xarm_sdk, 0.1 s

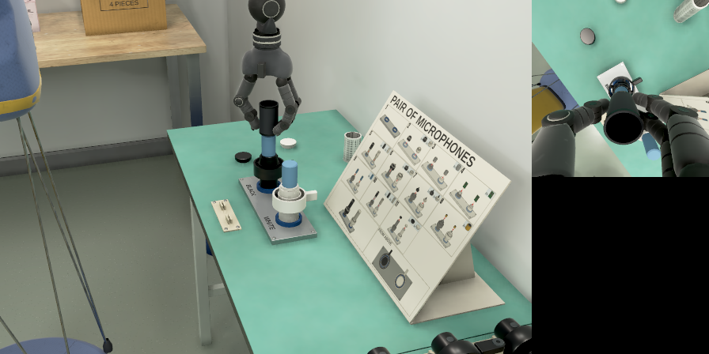R 635 -170 980, 0 -1 -100, 79 -61 0, 34, tips 0 -28 176, 15 29 178, -15 28 178. Base. Camera 137 -1417 1576, 32 82 -48, 93 -37 0
arm.set_servo_cartesian([635.1, -170.4, 979.6, 179.8, 0.5, 52.2])
arm.set_gripper_position(188)
arm.move_thumb(0.0, -27.9, 176.0)
arm.move_index(15.2, 29.0, 177.6)
arm.move_middle(-15.2, 27.7, 177.8)
base.move(0.0, 0.0, 0.0)

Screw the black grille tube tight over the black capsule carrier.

arm.set_servo_cartesian([635.5, -170.1, 969.3, 179.7, 0.6, 52.2])
arm.set_gripper_position(103)
arm.move_thumb(0.0, -21.1, 174.2)
arm.move_index(15.2, 24.5, 176.6)
arm.move_middle(-15.2, 21.5, 176.2)
